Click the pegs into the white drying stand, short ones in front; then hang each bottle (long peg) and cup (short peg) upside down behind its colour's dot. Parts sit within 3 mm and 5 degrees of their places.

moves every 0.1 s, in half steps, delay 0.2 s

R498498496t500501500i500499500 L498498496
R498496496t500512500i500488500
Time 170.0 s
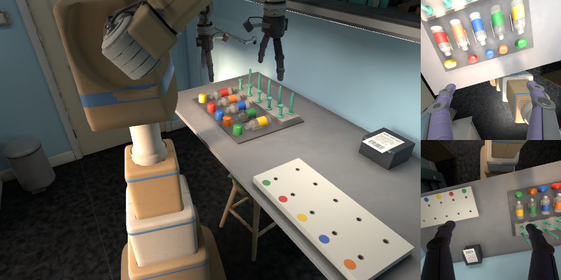C535 R541581462500600500476500597126t500426646i500574647e516500413 L492609527500600500523500403126t500575646i500426647e479520574

R498494496
R497492498t500510499i500490499 L498496499
Rt500507499i500490499
Rt500506500i500489500
Rt500506500i500488500
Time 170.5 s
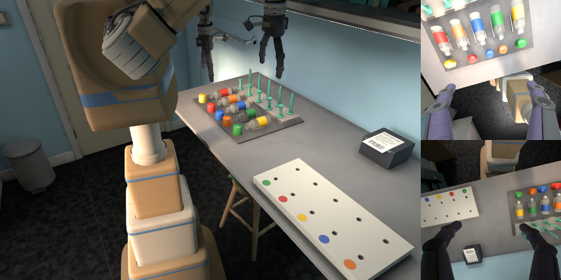C535 R541580462500600500476500597106t500439646i500561647e516500413 L492609527500600500524500403126t500575646i500426647e479520574

Rt500506500i500488500
Rt500507500i500488500
R496498495t500508500i500488500
R496498492t500508500i500488500
R496496492t500508500i500488500
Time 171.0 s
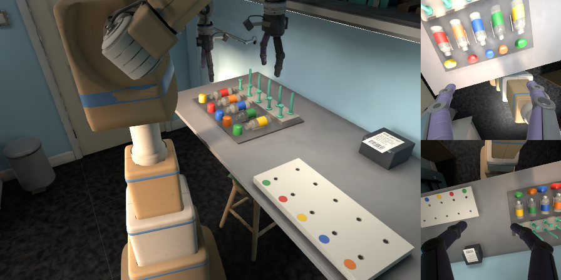C535 R541580462500600500476500597077t500449646i500543647e516500413 L492609527500600500524500403126t500575646i500426647e479520574

R496496495t500508500i500488500
Rt500508500i500488500
Rt500511500i500490500
Rt500512500i500495500
Rt500512500i500497500
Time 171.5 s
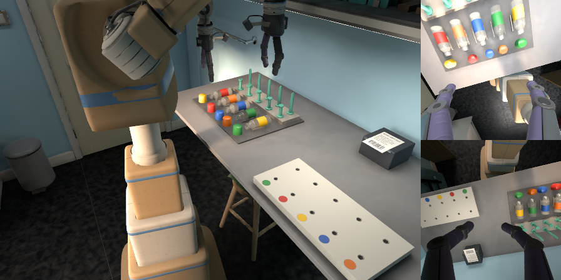C535 R541580462500600500476500597047t500462646i500525647e516500412 L492609527500600500524500403126t500575646i500426647e479520574

R498504496t500509500i500499500e511520502 L498504496e505524503
R498518496t500509497i500483494e522550503 L498518496e509564508
R498534496t500505500i500499500e527574504 L498532496e509584508
R498540496t500510497i500486495e515570506 L498538499e504570505
R497532498t500518494i500479490e504550505 L497532498e502544501
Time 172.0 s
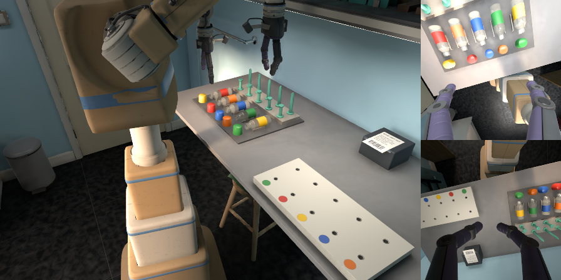C535 R541583462500600500476500597020t500478645i500514644e518504412 L492611527500600500523500403126t500575646i500426647e480526575

R495514497t500498501i500506502 L495514497e500520500
Ri500514505
hold
hold
hold
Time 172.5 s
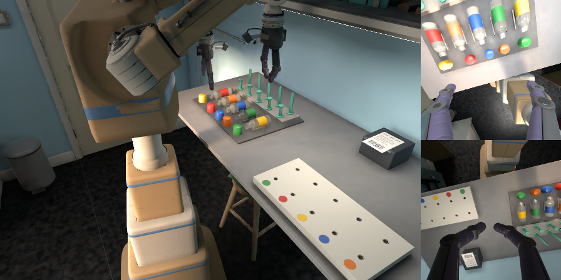C535 R541588462500600500476500597018t500481645i500516645e520514412 L492617527500600500523500403126t500575646i500426647e480536575

hold
R497502501
R496510507506502502500
R492522519512506503500
R490534532518510505500 L499498497
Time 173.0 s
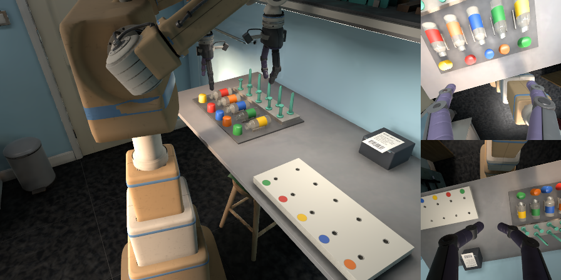C535 R541589462500600500476500597024t500479646i500520646e520514413 L492617527500600500524500403126t500575646i500426647e480536575

R489544545526516508500e535560480
R485546558535522512500e543580469
R484544569545534516500e544596460
R491534574550546519500e538604455
R502522572555558523500e530618448
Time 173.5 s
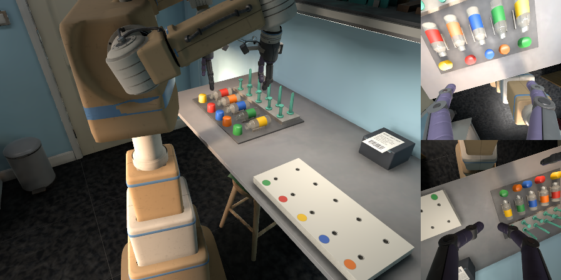C535 R538599475494597522491477597024t500479646i500520646e527526408 L492617527500600500524500403126t500575646i500426647e480536575

R519508564557570529500e522626440
R540496544558582535500e507632432
R564490519558592539500e494626423
R588488487556600543500e479622420
R602498453552602545500e466620419
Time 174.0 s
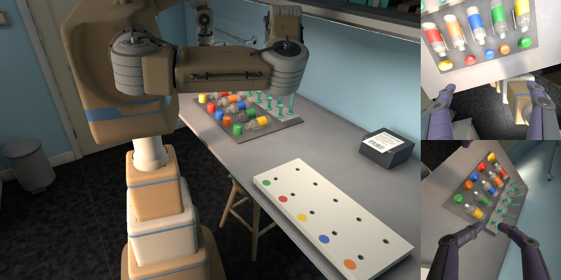C535 R544603492502575567552442563025t500479646i500520646e533555395 L492617527500600500523500403126t500575646i500426647e480537575

R608502423548600543500e456604422
R605510399543596539500e450588427
R594518383537590535500e447574432
R575520382530578530500e451556445
R561520389525568524500e455544452
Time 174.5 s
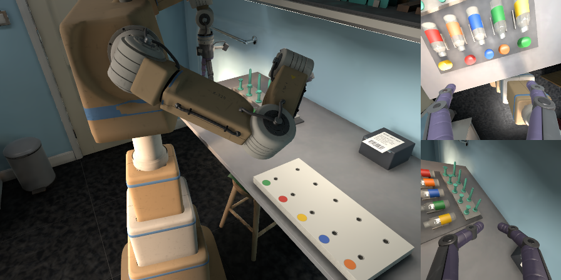C535 R569603478540552576589459482025t500479646i500520646e524582375 L492617527500600500523500403126t500575646i500426647e480536575

R544516407519554518500e464532464
R526510433512538511500
R514506459507524504500
R503500485
hold
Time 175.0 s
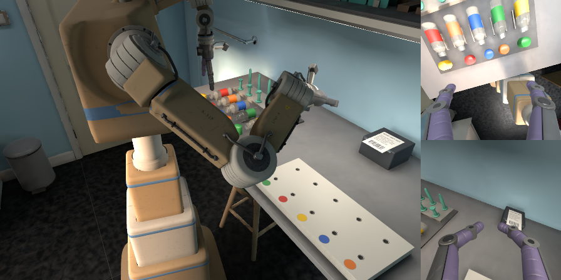C535 R584608451567549556569485430025t500479646i500520646e514592364 L492617526500600500524500403126t500575646i500426647e480536575

R497496501500500500500
hold
B500501501
B499504510
B498510524
L495498504 B496517540
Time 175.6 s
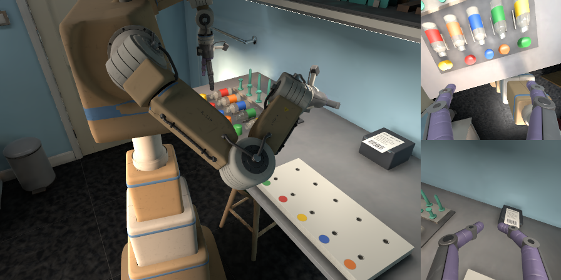C535 R584608450568549555568486428025t500479646i500520646e513593363 L492617527500600500524500403126t500575646i500426647e480536576

B494523555
B493527566
R494496501 B492530572
B492530572
B492529570
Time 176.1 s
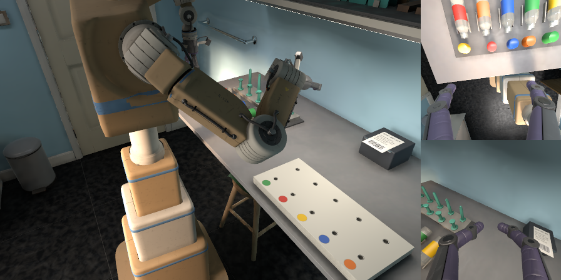C535 R578608487557549566580486442025t500479646i500520646e523593384 L473617545500600500541500409126t500575646i500426647e456536589

B493527566
B494523555
B496517540
B497510523
hold
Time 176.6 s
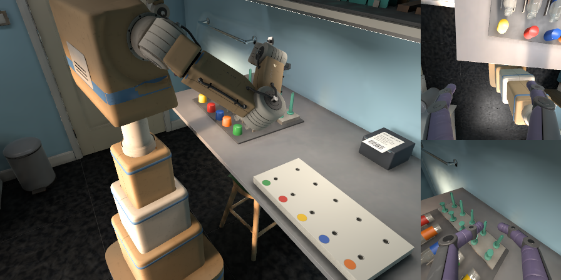C535 R560608529541549577591485461025t500479646i500520646e530593418 L445617562500600500560500420126t500575646i500426647e418536602

hold
hold
hold
hold
hold
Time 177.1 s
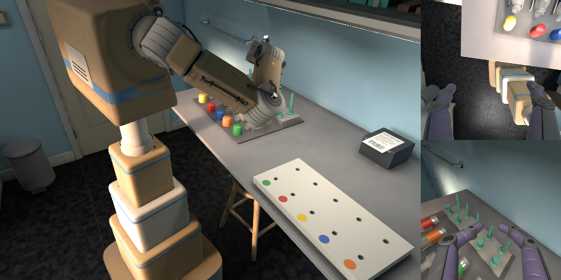C535 R558608532539549578592486463025t500479646i500520646e530593424 L442617563500600500562500422126t500575646i500426647e411536603

hold
hold
R498510489499504502500
R499526477497510505500
R497546462496518509500
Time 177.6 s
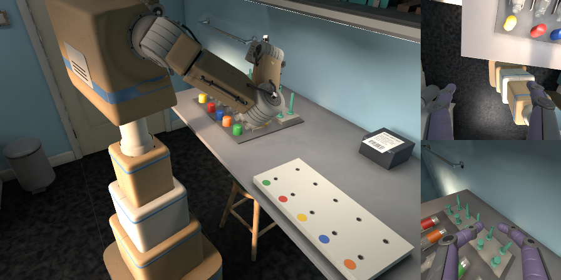C535 R558608533539549578592486463025t500479646i500520646e530593424 L442617563500600500562500422126t500575646i500426647e411536603

R497562454495524511500
R496576449493528514500
R499582448492530516500e451552483
R502588455490532518500e443556495
R504592469490530518500e456544508
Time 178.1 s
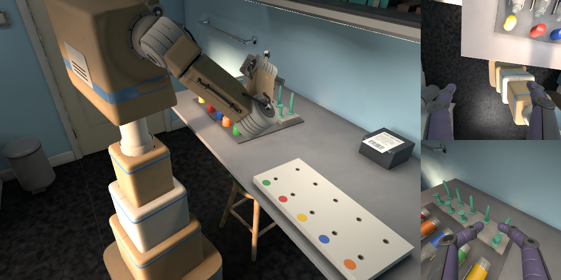C535 R558624522547557567584492447025t500479646i500520646e525598418 L442617563500600500562500422126t500575646i500426647e411536603

R512586489492528516500e477524523
R516582501493526514500
R517560507493518510500
R511540505494512508500e484516535
R505516503e484512523
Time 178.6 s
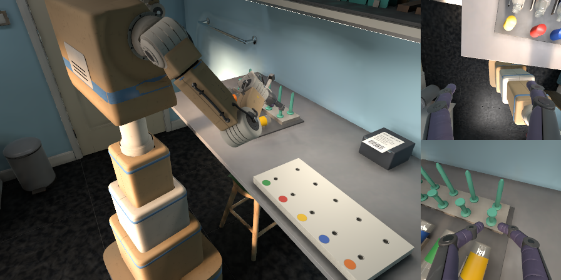C535 R561647517553568550570500428025t500479646i500520646e516608421 L442617564500600500562500422126t500575646i500426647e411536603

hold
R498496499
hold
hold
hold
R497496501
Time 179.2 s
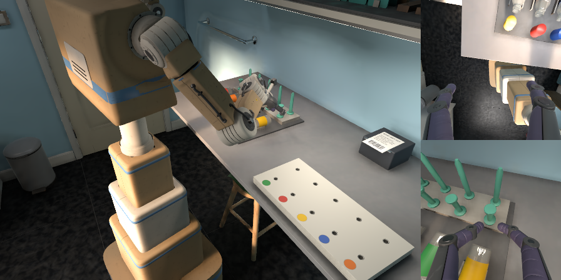C535 R563651518552571547567500426025t500479646i500520646e513610425 L442617563500600500562500422126t500575646i500426647e411536603

R498494503
hold
hold
hold
R507510507
R516520516
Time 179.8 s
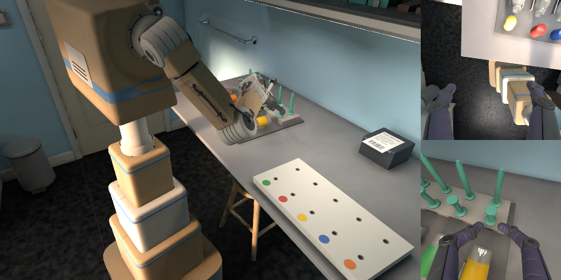C535 R563651518552571547567500426025t500479646i500520646e513610425 L442617564500600500562500422126t500575646i500426647e411536603

R521526519
R519524518t500504500i500495500
R512514511
Rt500504500
R498498499t500504500i500495500
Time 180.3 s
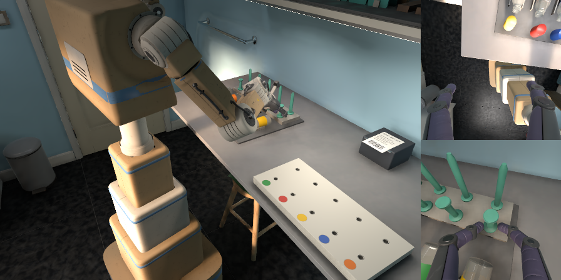C535 R567656522552571547567500426023t500480646i500519646e514609430 L442617564500600500562500422126t500575646i500426647e411536603

Rt500504500i500495500
Rt500504500i500495500
Rt500502499i500496498
R498496499t500506497i500488495
R498488499t500511495i500482491
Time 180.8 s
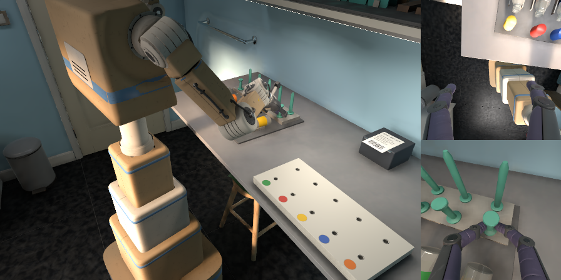C535 R567657522552571548567500426013t500485646i500514647e514609431 L442617563500600500562500422126t500575646i500426647e411536603

R498476499t500512495i500481491
R497468498500502500500
R499464494
R500460478500504500500
R502460458501506498500e505498472
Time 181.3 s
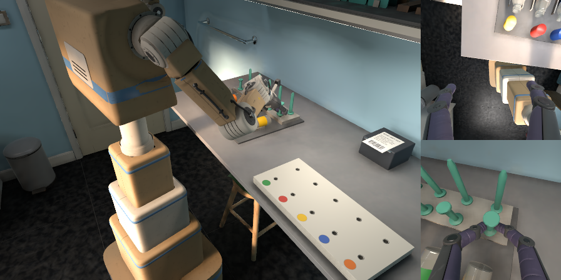C535 R567653522553571547567500426012t500486646i500514647e514609430 L442617564500600500562500422126t500575646i500426647e411536603

R504468433499510497500
R510478415499514497500e486508442
R513486400499518497500e473512433
R511488391501520496500e474506424
R510488389501520496500e471502425
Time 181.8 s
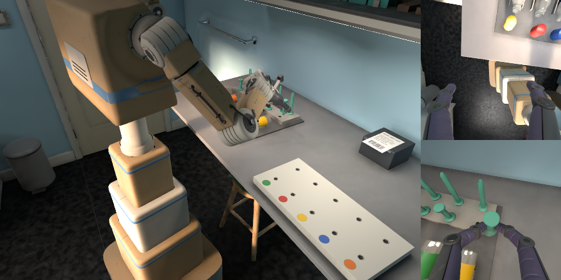C535 R568645510557570544561499421012t500486646i500514647e513610421 L442617563500600500562500422126t500575646i500426647e411536603

R510490389501518496500e465502428
R513490388499518497500e466494429
R512490390499520497500e470486431
R512490390499522497500e459490439
R511492391501522496500e457490442
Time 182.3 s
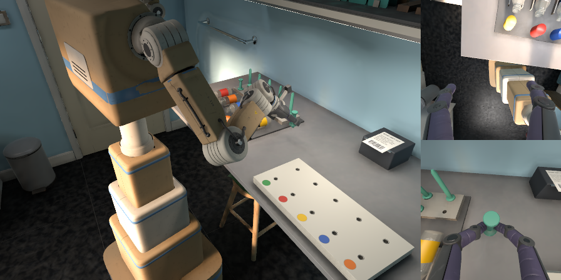C535 R571643482565568534548498412012t500486646i500514647e504611401 L442617563500600500562500422126t500575646i500426647e411536603

R510492389501522496500e461482440
R510490389499520497500e468472440
R511490391499522497500e469470445
R510492389499522497500e467470449
R510494389499522497500e456484465
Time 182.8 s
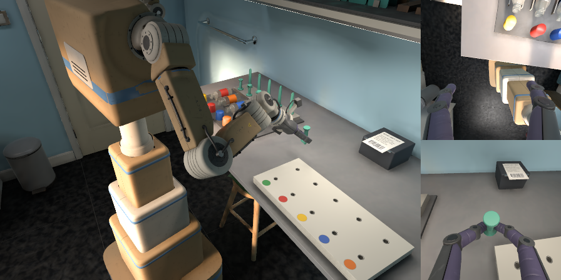C535 R574641453572566522531498405012t500486646i500514647e493606385 L442617563500600500562500422126t500575646i500426647e411536603

R511492391499522497500e449496480
R509494390499524497500e452494482
R508496389499524497500e464486478
R509498390499524497500e465496488
R510500389500524500500e466506501
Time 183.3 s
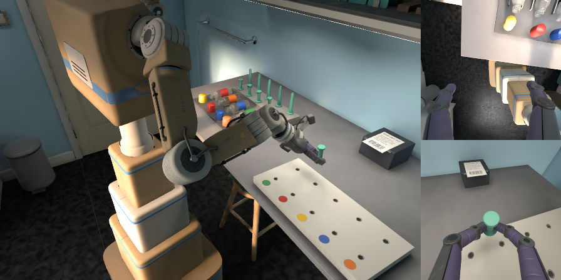C535 R577640423576565508512498401012t500486646i500514647e481601375 L442617563500600500562500422126t500575646i500426647e411536603

R509504387499526502500e471516511
R507506391501524503500e479516513
R507510391501524503500e486518517
R505512390501524503500e496516517
R506514388501526506500e506516519
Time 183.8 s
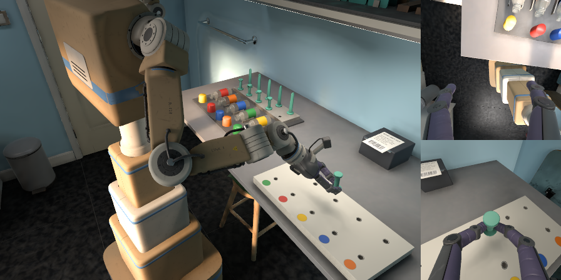C535 R580642397576565494493498400012t500486646i500514647e473602375 L442617563500600500562500422126t500575646i500426647e411537603

R505518392501524506500e516514516
R506516398501524506500
R504516406501522506500
R503508425499518504500
R500506447501512503500
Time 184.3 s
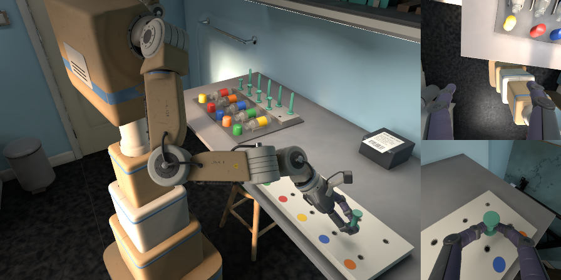C535 R581647366570569479471500404012t500486646i500514647e474605378 L442617563500600500562500422126t500575646i500426647e411537603

R499500473499506502500
hold
hold
hold
hold
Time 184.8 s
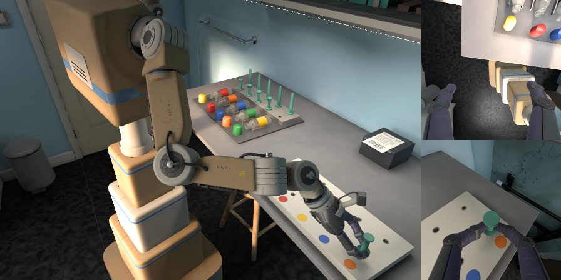C535 R582649354565571473463499407012t500486646i500514647e478604377 L442617563500600500562500422126t500575646i500426647e411537603

hold
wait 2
R501508503
R502518504499500502500
R502522504
R499522502
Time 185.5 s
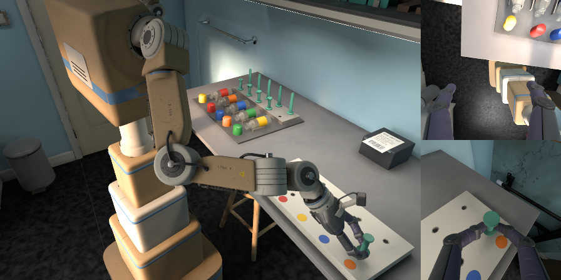C535 R582651354565571473463499407012t500486646i500514647e478604377 L442617563500600500562500422126t500575646i500426647e411536603

R496522502498500499500
R493526503e499502502
R492532502e502502501
R493532500
R493532500
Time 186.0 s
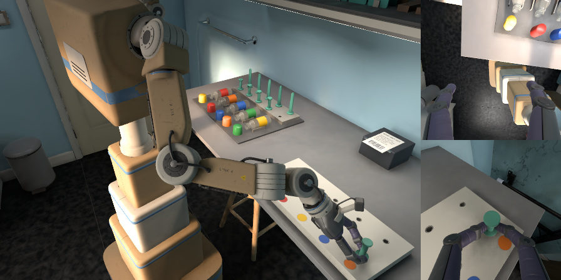C535 R583655355566569471462498407012t500486645i500515647e479605378 L442617563500600500562500422126t500575646i500426647e411536603

R493524500
hold
hold
R494506498
R494492498t500510496
R494488498t500506498i500486494
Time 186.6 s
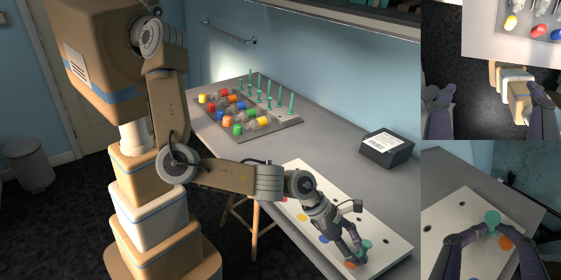C535 R583656355566569471462498407012t500487645i500515647e479605378 L442617564500600500562500422126t500575646i500426647e411537603

R493486500t500498500i500498498
R484472506t500492501i500506500
R473458515t500492501i500508500
R466454540500496500500i500509501
R467458567500490500500t500498500i500504500e473522525
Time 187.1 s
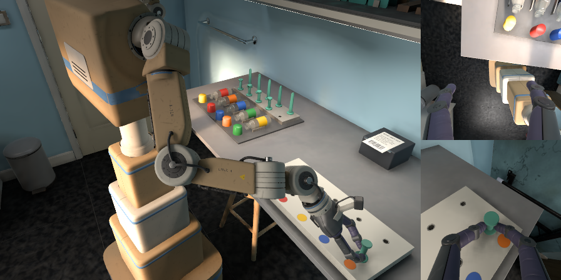C535 R581653355565571472462497407017t500482646i500516646e478605378 L442617563500600500562500422126t500575646i500426647e411536603

R475472594501484498500i500501500e478528533
R482484611501480498500e484524530
R488494617503478499500e490518525
R490498614503478499500e494516523
R491502613501478498500e497516522
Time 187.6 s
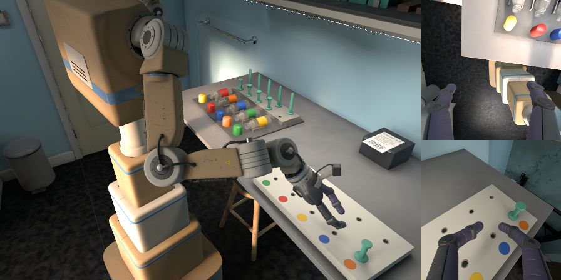C535 R575646377568570480474498404027t500478646i500522647e471609383 L442617563500600500562500422126t500575646i500426647e411537603

R492502615500478500500e501516523
R491500617501478498500e505514525
R492498618501476498500e509514523
R493498614501476498500e514514522
R495496615503476499500e521512522
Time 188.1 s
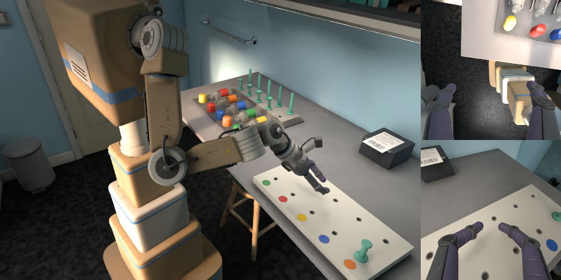C535 R574647407571570493492498400027t500478646i500521647e470613389 L442617563500600500562500422126t500575646i500426647e411536603

R496496613503476499500e526510522
R495496615501476498500e532508524
R496496613501476498500e536510525
R496494613501474498500e540508530
R496496613501474498500e544508535
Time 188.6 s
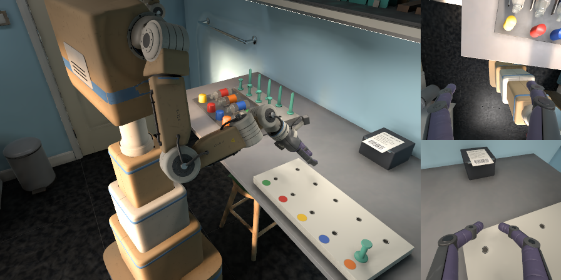C535 R574646437571569509513499401027t500478646i500521647e475616394 L442617563500600500562500422126t500575646i500426647e411536603

R496496616502476501500e548506540
R496498616502476501500e548506547
R496500616502476501500e546506553
R496504613500476500500e543506558
R496504616500476500500e540504566
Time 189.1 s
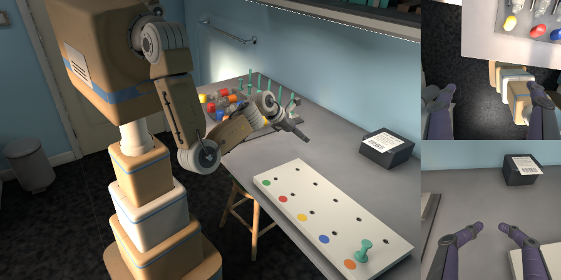C535 R574646464568569523532499405027t500478646i500521647e487618403 L442617563500600500562500422126t500575646i500426647e411536603

R496504616502476501500e537502571
R496504616502478501500
R496506616502478501500
R497508611500478500500
R495508610501478503500
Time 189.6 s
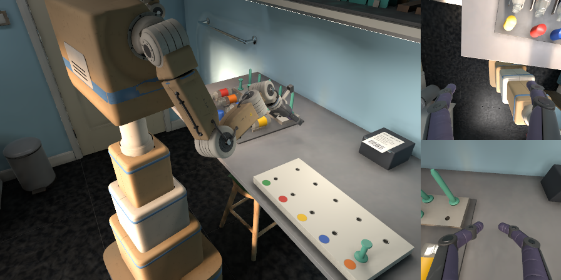C535 R575648494562570536550499414027t500478646i500521647e498618419 L442617563500600500562500422126t500575646i500426647e411536603

R497506600501480503500
R497504583502484501500
R498502557500488500500
R496500527
hold
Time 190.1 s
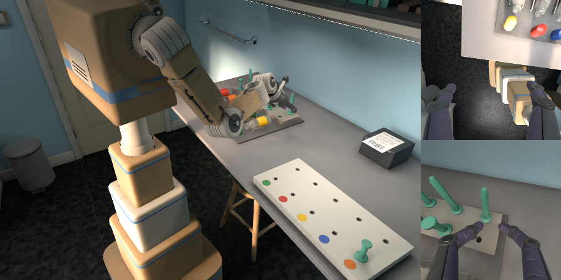C535 R575651523554571546565500424027t500478646i500521647e505615438 L442617564500600500562500422126t500575646i500426647e411536603

hold
hold
hold
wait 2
R501498496
hold
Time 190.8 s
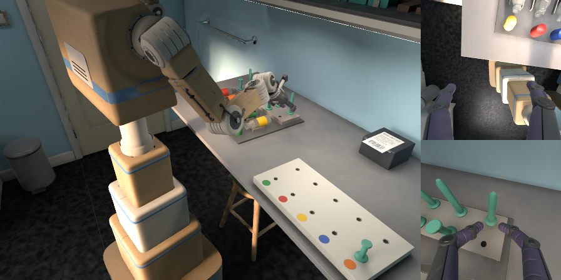C535 R575651525553571547567500425027t500478646i500521647e505614441 L442617564500600500562500422126t500575646i500426647e411536603

hold
hold
R507508507
R516518516
R518524520
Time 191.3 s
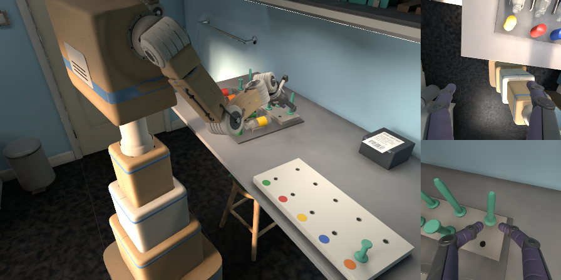C535 R575651525553571547567500425027t500478646i500521647e505614441 L442617564500600500562500422126t500575646i500426647e411536603

R518522517t500505500i500495500
R510514510
Rt500505500i500495500
R498498499t500505500i500495500
Rt500505500i500495500
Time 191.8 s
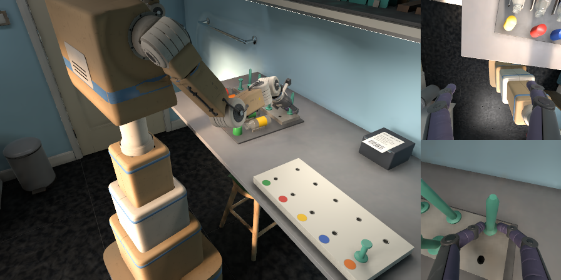C535 R579657529553571547567500425020t500482646i500518647e508611446 L442617564500600500562500422126t500575646i500426647e411536603

Rt500505500i500495500
Rt500503499i500494498
R498496499t500507496i500487494
R499486497t500511494i500480490e508494498
R499474497t500512494
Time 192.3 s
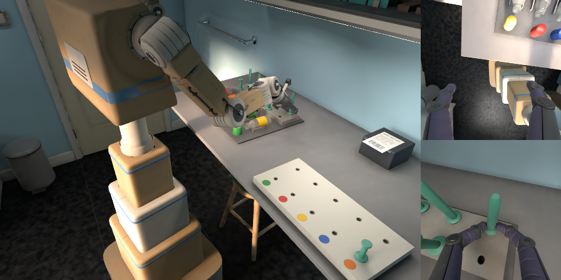C535 R579657529553571547567500425013t500486646i500516648e508611446 L442617564500600500562500422126t500575646i500426647e411536603

R499466497
R499462494
R501458477500502500500
R505458453501506498500
R508468424501508498500
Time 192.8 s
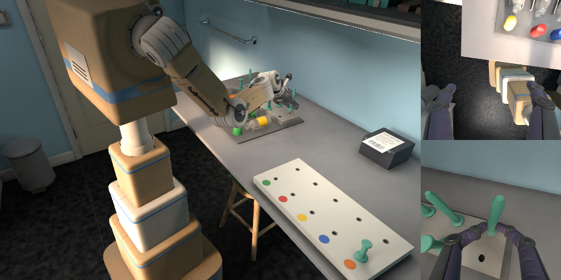C535 R580650528553571547566500425012t500487645i500515647e509610445 L442617564500600500562500422126t500575646i500426647e411536603

R513476402501510498500
R516484390501514498500e486518439
R517488386501514498500e483514440
R517488383500514500500e478514444
R517488383500514500500
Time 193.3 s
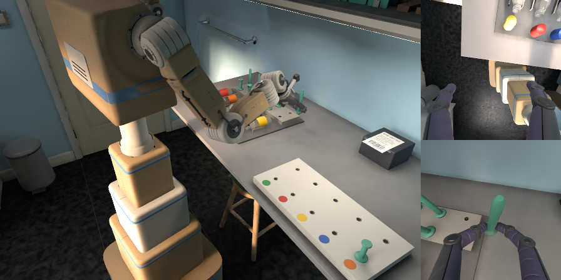C535 R583644506558570542559500420012t500487645i500515647e505615433 L442617563500600500562500422126t500575646i500426647e411536603

R515490385499514497500
R515490385499514497500
R517490383500516500500
R517490383500516500500e488502468
R517490386498514499500e493498464
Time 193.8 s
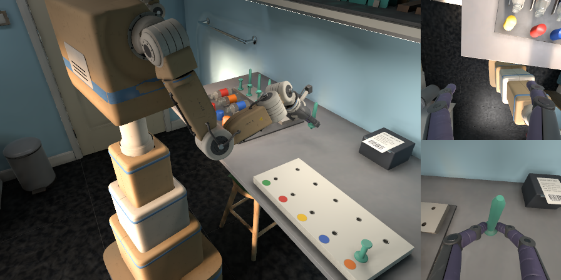C535 R587641476564569535549499413012t500487645i500515647e497619421 L442617563500600500562500422126t500575646i500426647e411536603

R517488386499514497500e498494464
R515488385501514498500e500492464
R515490385500514500500
R515492385500514500500
R514496386500514500500
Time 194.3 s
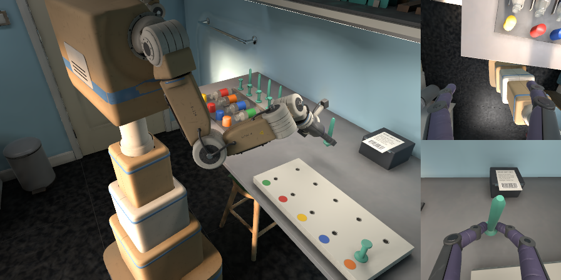C535 R591640446568568527538499407012t500487645i500515647e494618412 L442617563500600500562500422126t500575646i500426647e411536603

R515498385500514500500
R515502385499514502500
R515506385499516502500
R515508385499516502500
R516512388497514501500
